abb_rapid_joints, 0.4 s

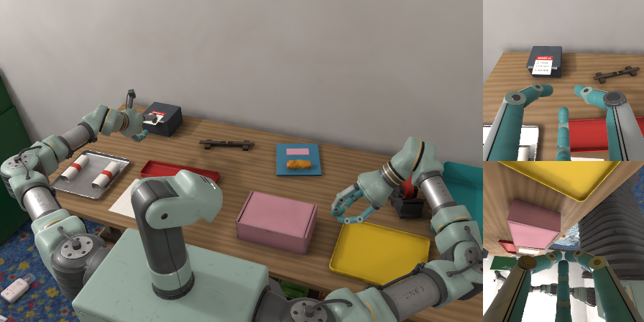R joints 76 47 -63 83 -98 118 5, 479 -204 168, -30 63 -72, -94 -5 34, 6, tips 0 -11 147, 9 5 147, -10 5 147. L joints 85 63 -87 78 -123 43 -47, 694 488 163, 80 1 -59, 30 -87 39, 39, tips 0 28 147, 24 -14 147, -24 -14 146. Torso joints 283. Base. Camera -341 -298 1017, 71 31 -64, 36 -93 -5
T_ROB_R: MoveAbsJ [75.9,46.7,-63.2,82.6,-98.1,118.3,4.7], vmax, fine, tool0;
T_ROB_R: g_MoveTo 5.9;
T_ROB_R: Set_thumb [0.0,-11.0,146.6];
T_ROB_R: Set_index [9.4,5.4,146.7];
T_ROB_R: Set_middle [-9.7,5.3,147.0];
T_ROB_L: MoveAbsJ [84.6,63.5,-86.7,77.6,-123.2,43.1,-46.5], vmax, fine, tool0;
T_ROB_L: g_MoveTo 39.4;
T_ROB_L: Set_thumb [0.0,28.0,146.6];
T_ROB_L: Set_index [23.9,-13.6,146.6];
T_ROB_L: Set_middle [-24.0,-13.8,146.4];
Set_torso [282.7];
Set_base [0.0,0.0,0.0];

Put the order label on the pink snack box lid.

T_ROB_R: MoveAbsJ [75.7,47.2,-62.9,83.4,-97.9,118.2,4.9], vmax, fine, tool0;
T_ROB_R: g_MoveTo 5.7;
T_ROB_R: Set_thumb [0.0,-10.5,146.8];
T_ROB_R: Set_index [9.2,5.5,146.7];
T_ROB_R: Set_middle [-10.0,5.4,147.1];
T_ROB_L: MoveAbsJ [84.8,63.9,-86.8,78.7,-124.0,43.5,-45.8], vmax, fine, tool0;
T_ROB_L: g_MoveTo 39.6;
T_ROB_L: Set_thumb [0.0,28.2,146.7];
T_ROB_L: Set_index [24.4,-14.0,146.9];
T_ROB_L: Set_middle [-24.4,-14.1,146.7];
Set_base [53.8,67.0,-0.1];
